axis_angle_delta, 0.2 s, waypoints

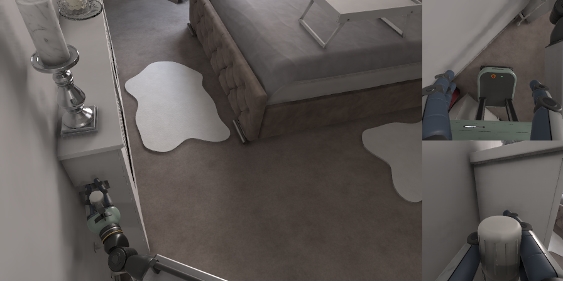R 871 -247 773, 88 -47 1, -47 -88 0, 15, tips 0 -2 153, 12 28 157, -12 33 158. L 479 74 926, 1 0 -100, 0 -100 0, 126, tips 0 75 145, 12 -74 147, -12 -74 147. Camera 347 34 1612, 28 -59 -76, -88 -47 5

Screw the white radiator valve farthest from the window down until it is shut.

right position: 0.2 1.0 0.1; rotation: 0.00 0.00 1.00 15.5; gripper: 0.1; thumb: 0.0 5.4 -3.6; index: 0.0 -4.4 -1.1; middle: 0.0 -4.7 -1.0
left position: 0.0 0.0 0.0
